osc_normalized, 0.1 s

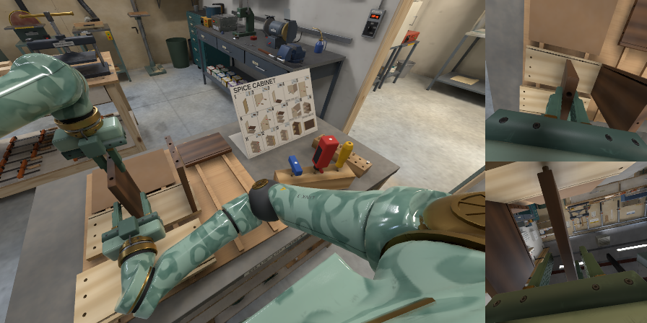R 482 74 1025, 100 -2 -1, 2 100 0, 50. L 544 74 1094, 0 0 -100, -4 -100 0, 16. Base. Head -30 45. Camera 118 -40 1429, 61 -35 -71, -50 -87 0

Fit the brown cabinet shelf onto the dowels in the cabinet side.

[0.006, -0.003, -0.015, 0.000, 0.000, 0.000, 0.08, 0.000, 0.000, -0.013, 0.000, 0.000, 0.000, 1.00, 0.000, 0.000, 0.000, 0.000, 0.000]
